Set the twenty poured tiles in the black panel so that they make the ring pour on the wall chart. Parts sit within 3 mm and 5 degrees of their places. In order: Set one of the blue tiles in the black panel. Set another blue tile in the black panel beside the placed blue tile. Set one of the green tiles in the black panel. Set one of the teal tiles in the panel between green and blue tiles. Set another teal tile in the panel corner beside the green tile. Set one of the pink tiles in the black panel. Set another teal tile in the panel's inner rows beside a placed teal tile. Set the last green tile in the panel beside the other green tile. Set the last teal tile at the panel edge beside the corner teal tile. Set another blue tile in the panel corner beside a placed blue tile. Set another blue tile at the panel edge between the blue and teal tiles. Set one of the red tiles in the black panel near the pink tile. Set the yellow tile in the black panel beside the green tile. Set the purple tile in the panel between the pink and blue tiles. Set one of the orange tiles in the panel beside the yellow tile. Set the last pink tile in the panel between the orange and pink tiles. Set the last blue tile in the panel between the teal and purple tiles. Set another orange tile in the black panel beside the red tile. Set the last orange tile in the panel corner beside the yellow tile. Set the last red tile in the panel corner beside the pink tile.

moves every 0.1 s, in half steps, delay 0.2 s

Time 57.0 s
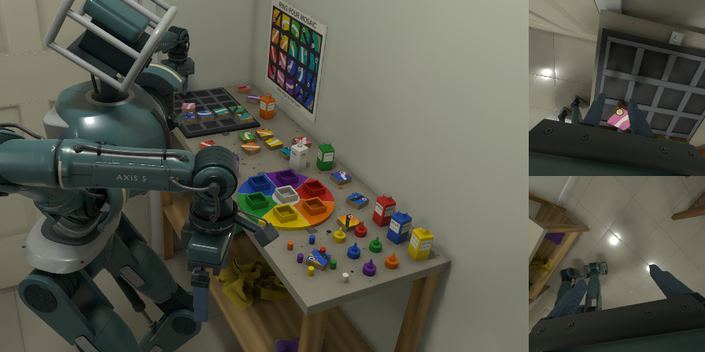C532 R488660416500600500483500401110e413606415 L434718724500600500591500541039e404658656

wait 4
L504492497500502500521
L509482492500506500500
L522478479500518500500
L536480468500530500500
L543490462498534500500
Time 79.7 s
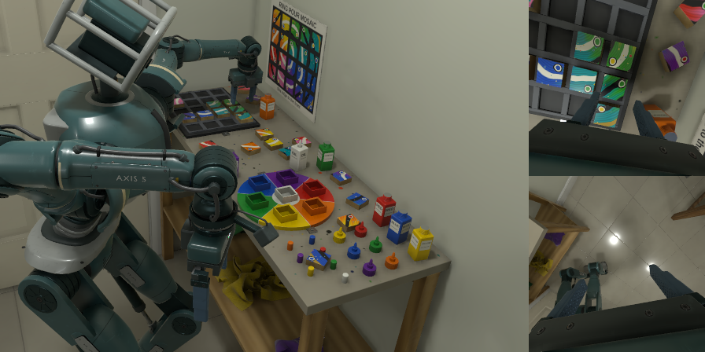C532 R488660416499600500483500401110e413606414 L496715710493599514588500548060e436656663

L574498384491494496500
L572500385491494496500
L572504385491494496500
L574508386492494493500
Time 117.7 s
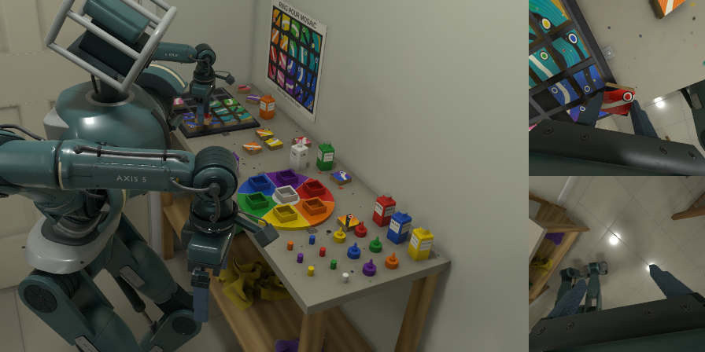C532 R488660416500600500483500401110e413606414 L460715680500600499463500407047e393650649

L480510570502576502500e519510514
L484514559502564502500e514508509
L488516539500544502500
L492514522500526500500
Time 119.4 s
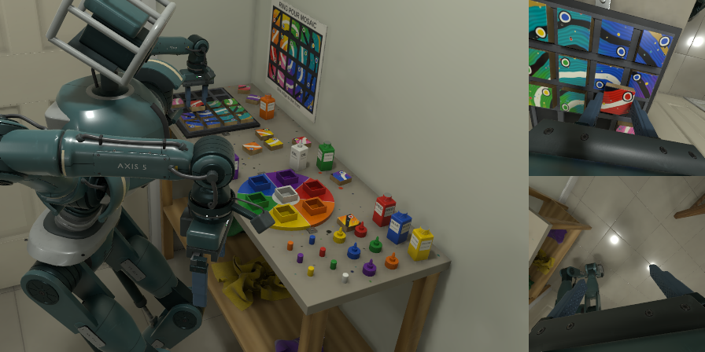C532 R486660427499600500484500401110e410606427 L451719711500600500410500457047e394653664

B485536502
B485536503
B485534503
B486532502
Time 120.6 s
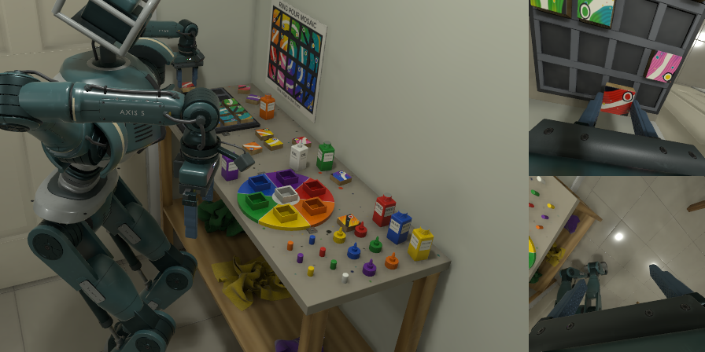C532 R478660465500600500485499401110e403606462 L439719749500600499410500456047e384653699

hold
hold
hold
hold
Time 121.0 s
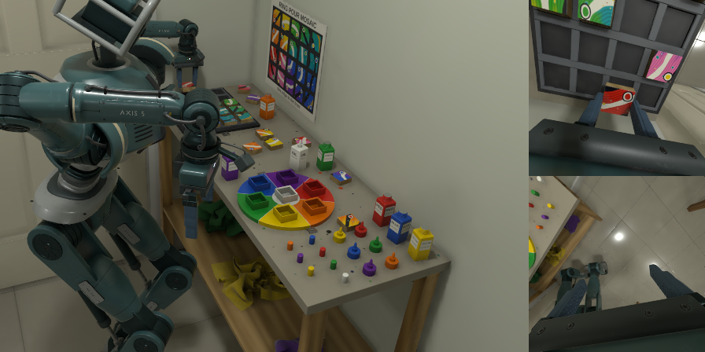C532 R478660464500600500485500401110e403606462 L439719748500600500410500456047e384653699

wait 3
L499502494
L498508488502498500500
L498514492
L500520498
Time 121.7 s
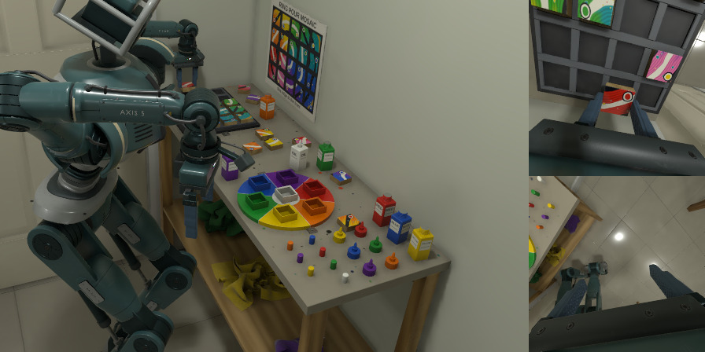C532 R478660464499600500485500401110e403606462 L439719748500600500410500456047e383653698

L502524500
L500524500
L500518500
L500514500
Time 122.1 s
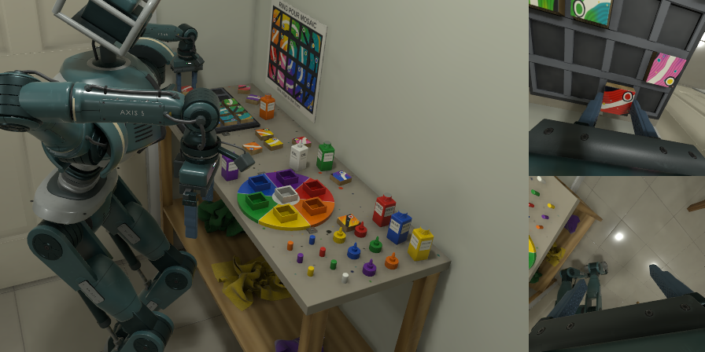C532 R478660464499600500485500401110e403606462 L439724747500600500411500455047e383654699

L500508500
L500504500500500500510
L500502500500500500506
L500500500
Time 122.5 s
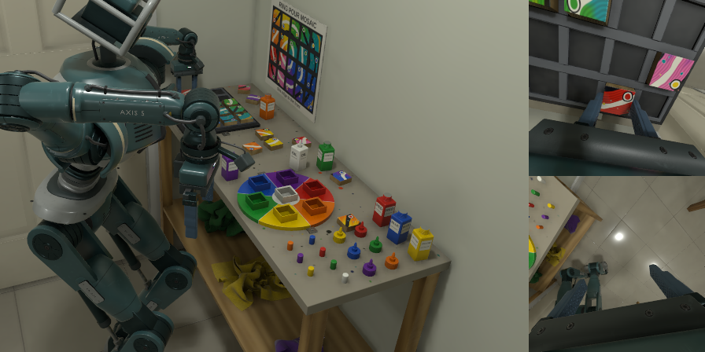C532 R478660464500600500485500401110e403606462 L439726747500600500411500455047e384655699

hold
hold
hold
L500486500
L505470495500502500507
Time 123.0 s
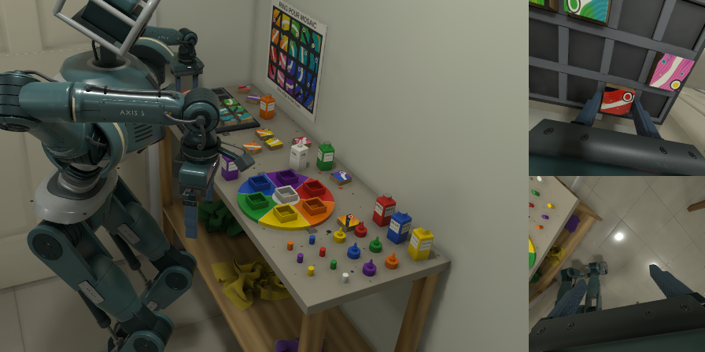C532 R478660464500600500485500401110e403606462 L439726747500600500411500455053e384655699

L527460474500514500500e500492500
L554458448500526500500e505494503
L575464427500536500500e519490510
L585474417498542500500e526492515
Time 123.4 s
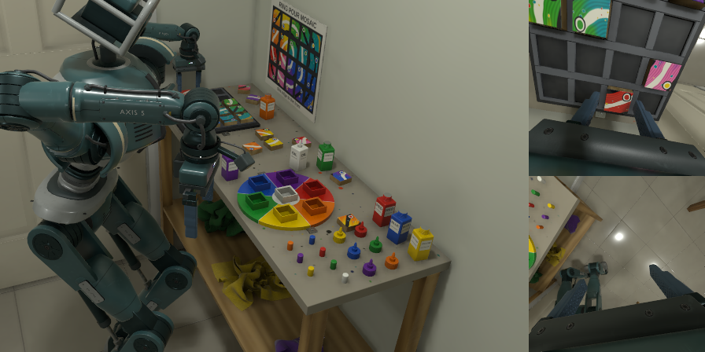C532 R478660464500600500485500401110e403605461 L445719741500600501407500464060e384653699

L588482412498546500500e537498521
L592486411498546500500e546498525
L590492412500546500500e555502527
L590494412500546500500e567506529
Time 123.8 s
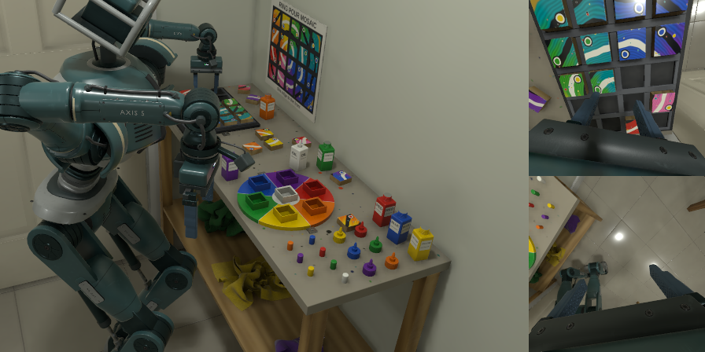C532 R478660464499600500485500401110e403606462 L463714723500600501400500496060e391651703

L590496412498546500500e578508529
L590500412498544500500
L591500409498546498500
L589502410498546498500
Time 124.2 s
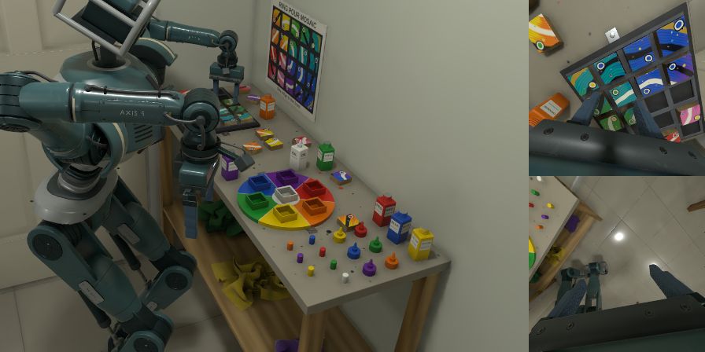C532 R478660464499600500485500401110e403606462 L482713704500600501405499530060e408653709

L588504412498546500500
L588506412500544500500
L590510412500544500500
L588514414500544498500
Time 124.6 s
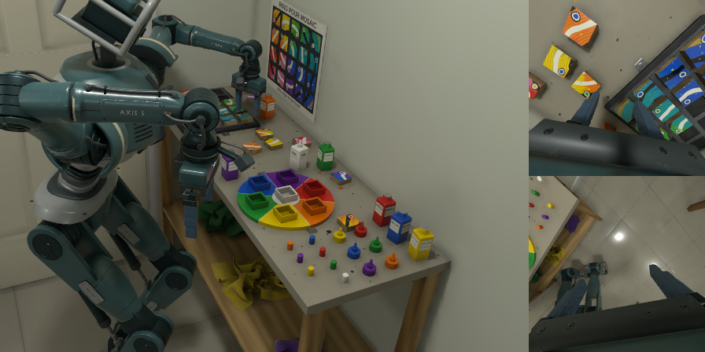C532 R478660464500600500485500401110e403606462 L502713685500600500421499561060e432655711

L576518425500540498500
L563522438498534500500
L540522459500522500500e555506480
L522520477500510498500e528500488
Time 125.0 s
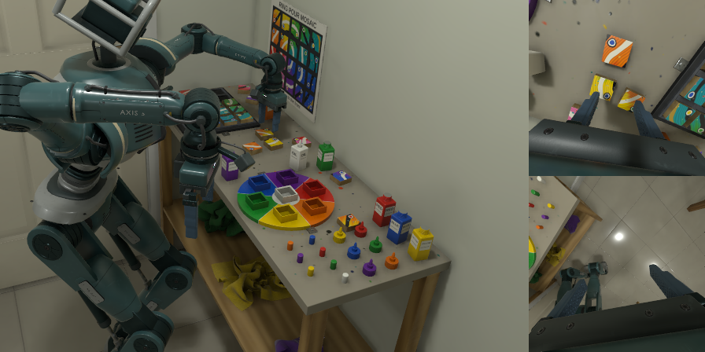C532 R478660464500600500485500401110e403606462 L518717668500600500442500581060e453659706

L509510492500504498500
hold
L500502500
hold
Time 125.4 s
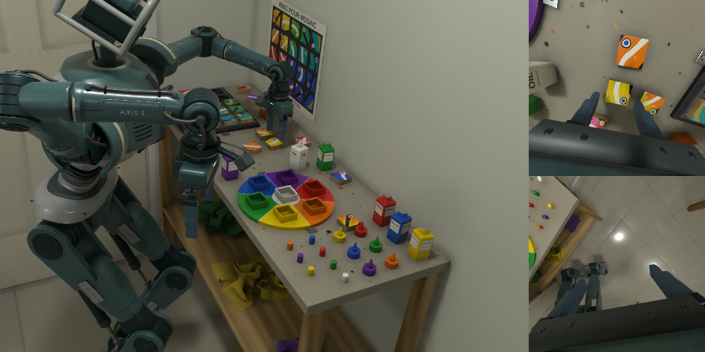C532 R478660464500600500485500401110e403606462 L521720665500600500446500584060e457659704

hold
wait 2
L499516504
L499534506
L499540506
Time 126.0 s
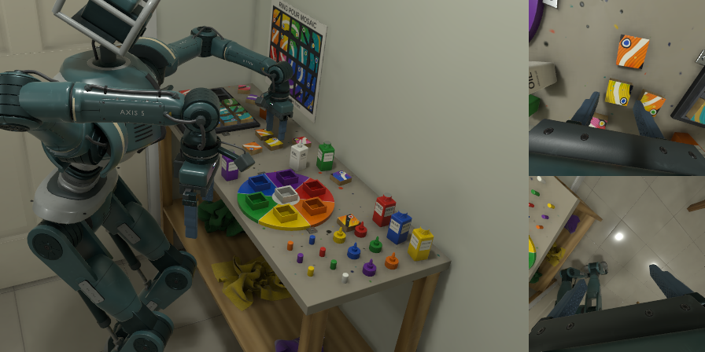C532 R478660464500600500485500401110e403606461 L521720665500600500446500584060e457660704

L500532502500502500500
L500520500
L500512498500500500480
hold
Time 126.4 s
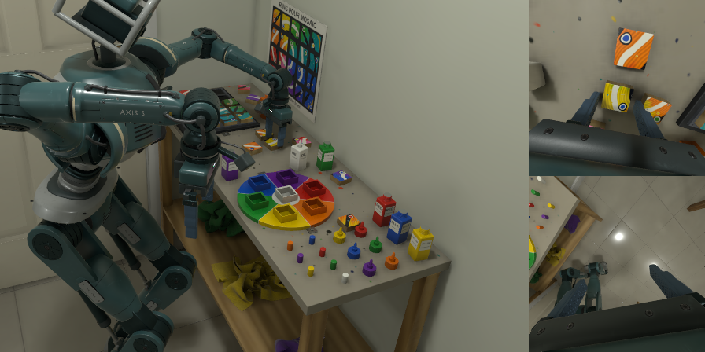C532 R478660464500600500485500401110e403606461 L521728666500600500447500585060e457661704

L500500500
hold
hold
hold
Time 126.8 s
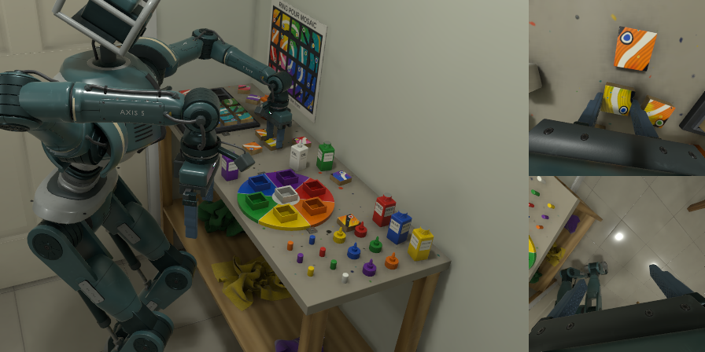C532 R478660464500600500485500401110e403606461 L521729666500600500446500584047e458661704

L500500500500500500492
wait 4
L500484500
L497466505500498500500
L483448528500486500500
L467440558500470500500
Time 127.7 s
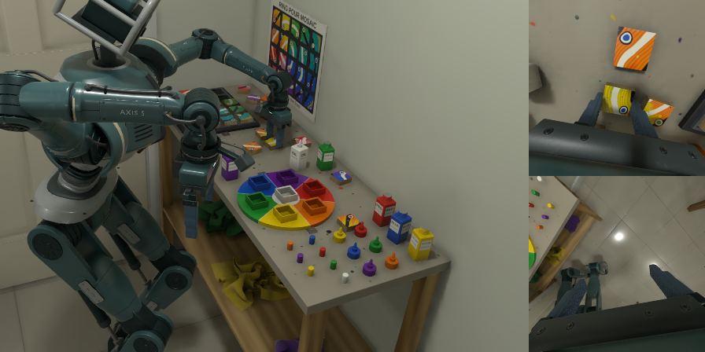C532 R478660464499600500485500401110e403606462 L521726666500600500446500584047e457660704

L449448588500454500500
L439464607500444500500
L434478616500440500500
L432484616500440502500e407490513
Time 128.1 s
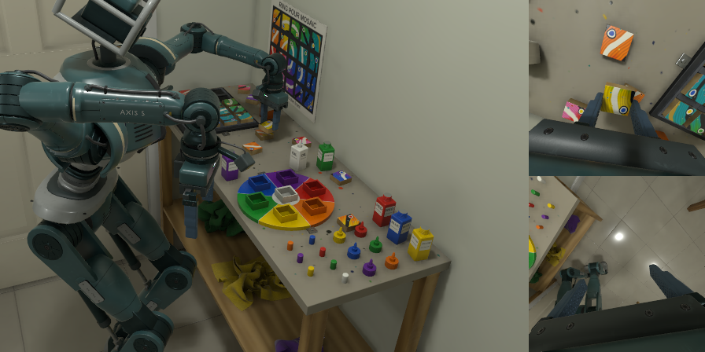C532 R478660464499600500485500401110e403606462 L513715681500600500427500568047e440656710

L430490617500440502500e413498506
L432494616500440500500e420492498
L431498619502440500500e432490496
L433502618502440502500e442494494
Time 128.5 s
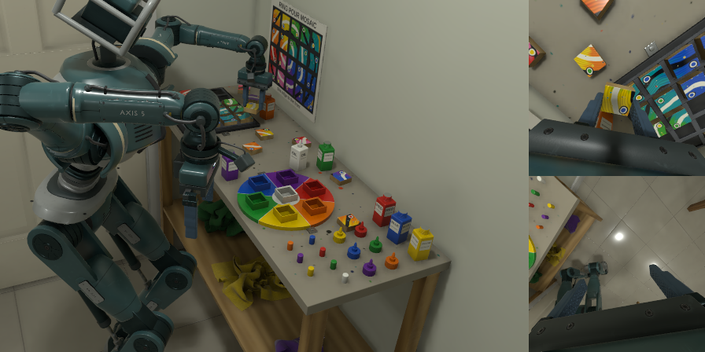C532 R478660464499600500485500401110e403606462 L498712705500600499404500529047e421654711

L432506616502440500500e454496493
L434512614502440500500e466498495
L440516603502446500500
L450520584502456500500
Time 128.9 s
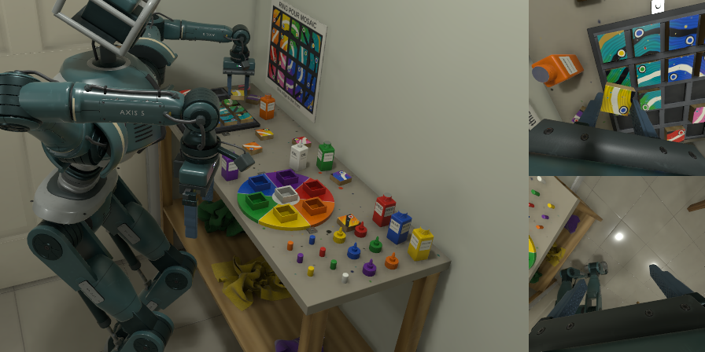C532 R478660464500600500485500401110e403606462 L484713731500600500401500484047e411653710

L466522554500472502500
L484520530500486502500
L494512511502494500500
L498504502
